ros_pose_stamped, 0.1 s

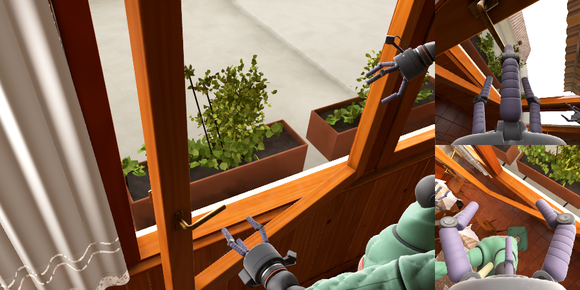R 298 -291 1662, 70 21 -68, 36 -93 9, 102. L 554 226 1483, 72 -67 -15, 16 -5 99, 70. Camera 411 828 2309, 24 -72 -66, -94 -33 1
right_pose: {position: {x: 0.2976, y: -0.2909, z: 1.6617}, orientation: {x: -0.898, y: -0.185, z: -0.399, w: 0.034}}
right_gripper: {position: 0.1019}
left_pose: {position: {x: 0.5537, y: 0.2265, z: 1.4831}, orientation: {x: 0.684, y: 0.326, z: 0.240, w: 0.607}}
left_gripper: {position: 0.0698}

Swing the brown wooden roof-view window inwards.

finished: true
